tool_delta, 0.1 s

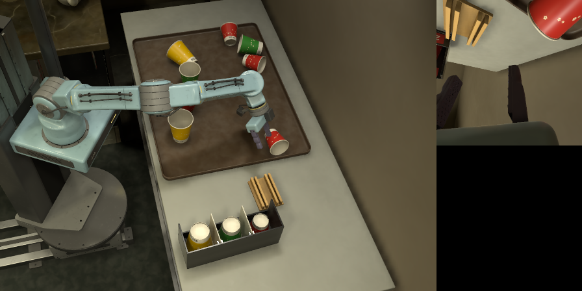R 243 1368 1021, 39 83 -41, 49 19 85, 63. Base. Camera 2335, 4 82 58, 100 -5 0

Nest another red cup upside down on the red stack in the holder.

R506533492490511538500 B500500500
